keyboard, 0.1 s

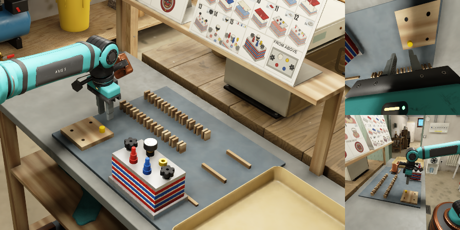R -159 1027 1500, 5 100 6, -68 -1 73, 33. Base. Camera 1146, 3 56 83, 100 -5 0

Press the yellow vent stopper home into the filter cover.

> a2 f9 w3 k1
